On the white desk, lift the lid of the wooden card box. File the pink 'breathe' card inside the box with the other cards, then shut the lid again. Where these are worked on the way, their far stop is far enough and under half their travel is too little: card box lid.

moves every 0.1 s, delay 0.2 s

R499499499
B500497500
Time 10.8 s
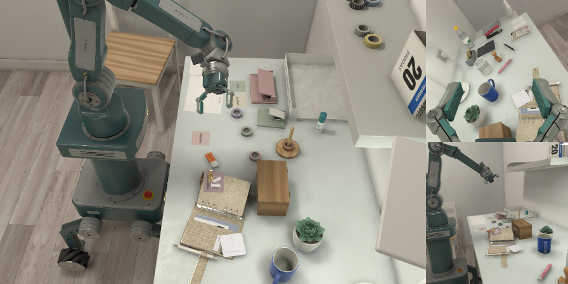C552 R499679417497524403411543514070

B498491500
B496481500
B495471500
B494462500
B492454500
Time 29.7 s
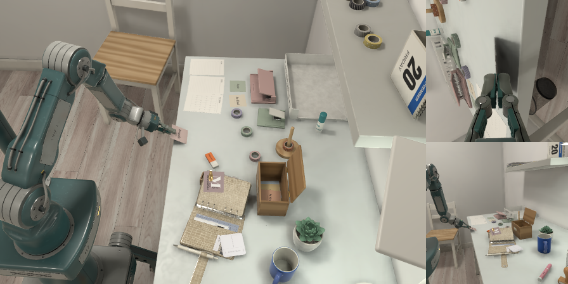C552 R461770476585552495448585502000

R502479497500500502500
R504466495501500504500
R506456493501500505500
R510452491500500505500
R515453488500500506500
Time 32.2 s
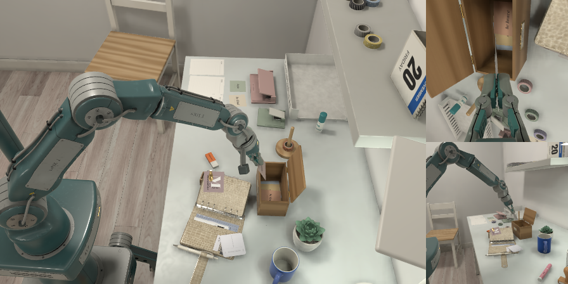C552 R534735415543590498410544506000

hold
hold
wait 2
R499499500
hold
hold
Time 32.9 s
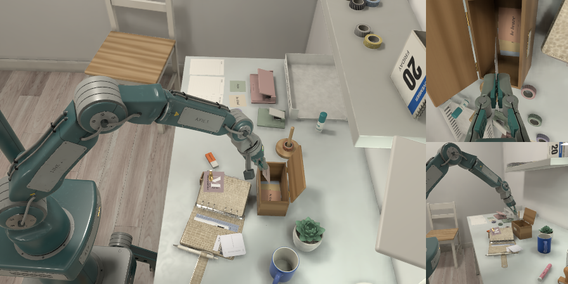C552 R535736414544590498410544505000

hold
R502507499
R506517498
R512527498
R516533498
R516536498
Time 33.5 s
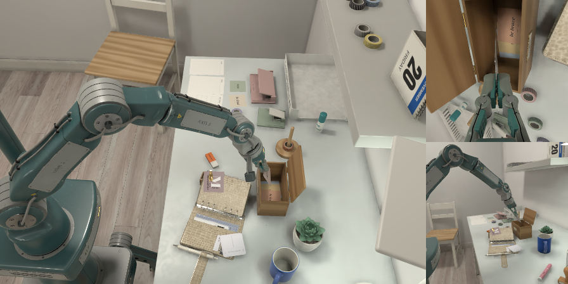C552 R537742414544590498410544505000

R515533498
R511523498
R507514499
R504508499
R503506499500499500510
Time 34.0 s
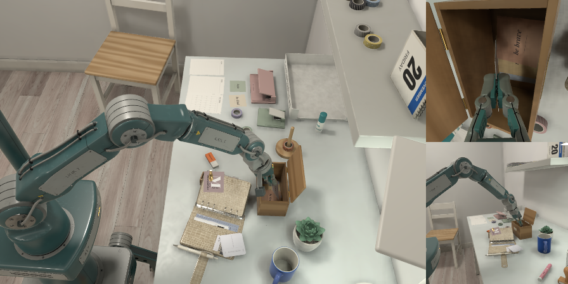C552 R545759413544590498410544505000

R501503499500499500508
hold
hold
hold
hold
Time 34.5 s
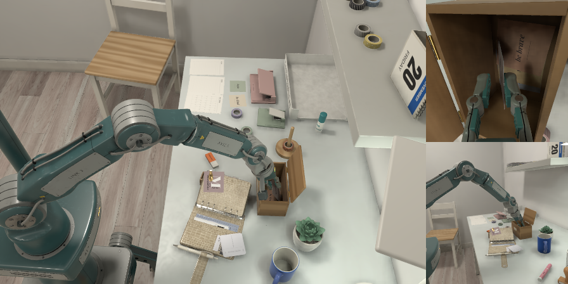C552 R547762413544590498410544505014

R498493499
R495488500
R491482500
R489477500500500500524
R489466500500500499500
R491459500500500498500
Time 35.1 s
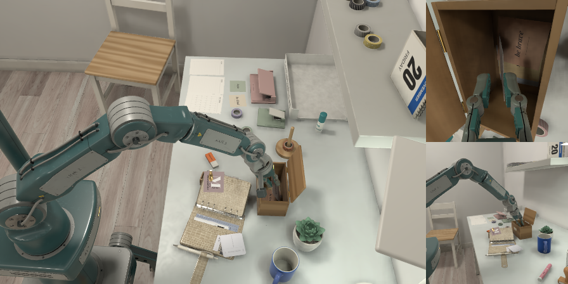C552 R544756413544590498410544505014

R506458499500500496500
R523462499500501494500
R532464498499501493500
R533468498499500493500
R529484498500500495500
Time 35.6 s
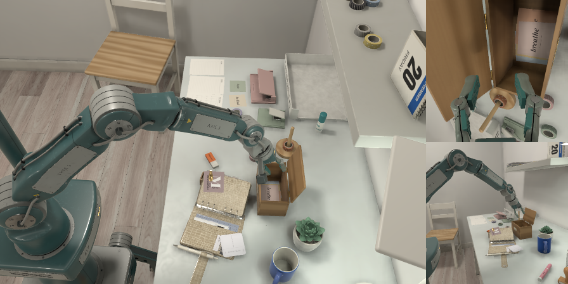C552 R548737413550586497414550505038

R524502498500500497500
R517511498500500498500
R509513499
R503508499
hold
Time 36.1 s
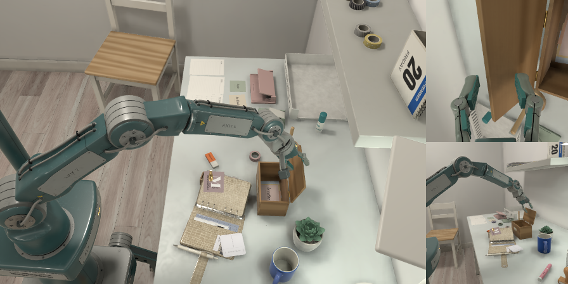C552 R562734412556583497417556505038

hold
hold
R490498499500499499500
R481498499
R471496500
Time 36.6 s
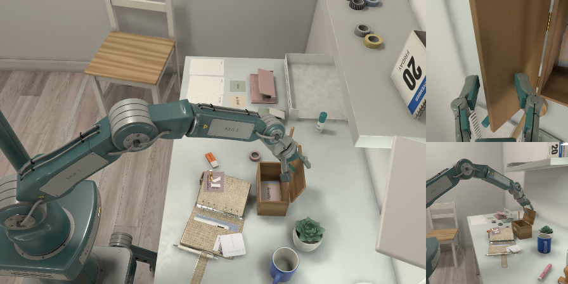C552 R561736412556583497417556504038

R465498501500500499500
R464504501
R466510501501500499500
R471518500
R477524500500500500500
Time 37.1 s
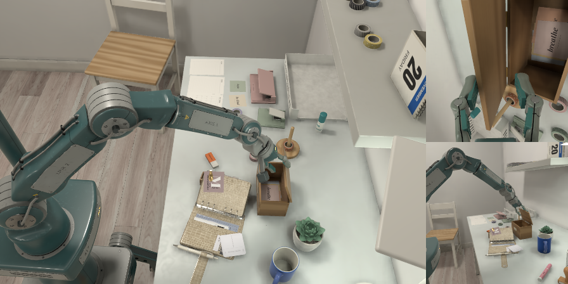C552 R544738413558581497419558504038

R484525500
R489523500500500501500
R493516499
R497510499
R498506499
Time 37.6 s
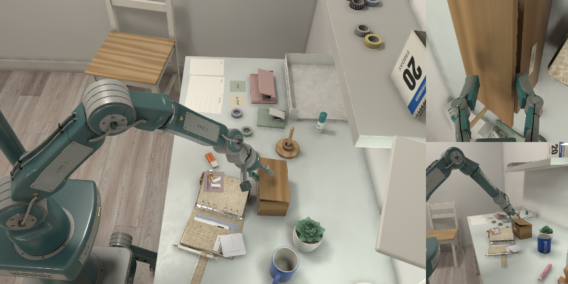C552 R536751414558582497418558504038

R499505499
hold
hold
hold
R490498500
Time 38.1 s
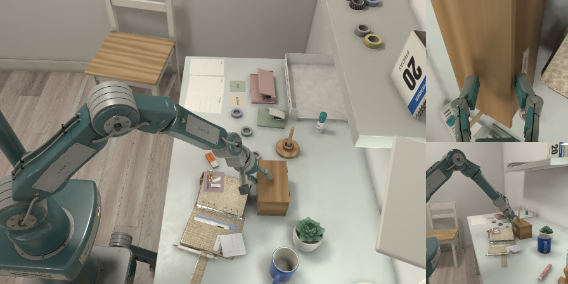C552 R536753413558582497418558504038

R482495500500500500532
R481479500
R483463500500500501500
R486455500
R488456499500500501500
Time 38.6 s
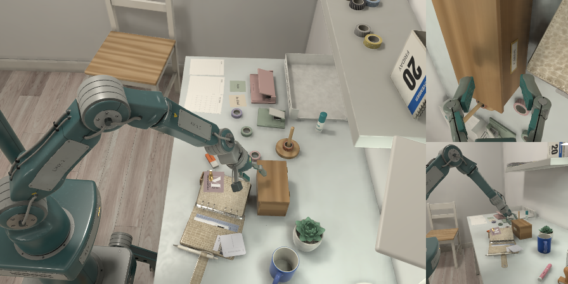C552 R529745414557582497418558504064

R491464499500500501500
R493475500
R496487500
hold
hold
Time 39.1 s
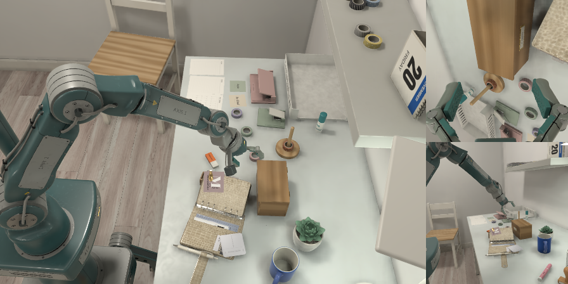C552 R525730414556583497417556504070

hold
hold
R500498499
R500498498
hold
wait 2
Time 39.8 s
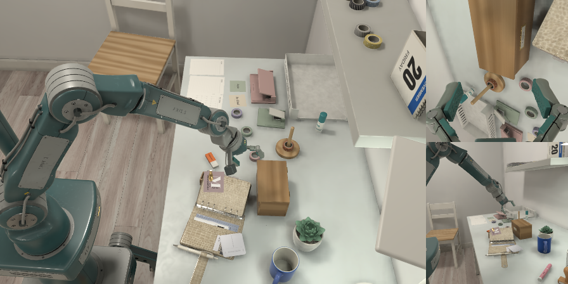C552 R525730414556583497417556504070

hold
hold
hold
hold
hold
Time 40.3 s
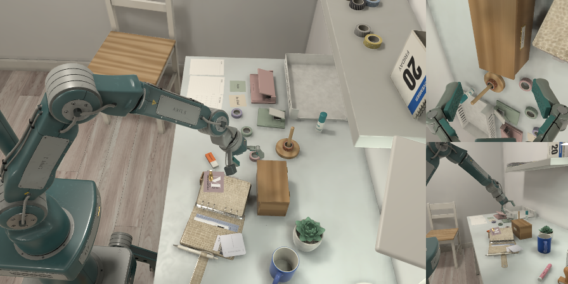C552 R525730414556583497417556504070

hold
hold
hold
hold
hold
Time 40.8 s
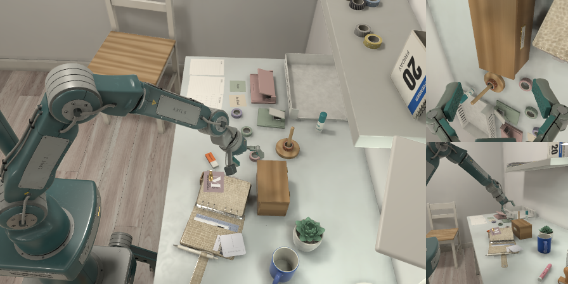C552 R525730414556583497417556504070

done
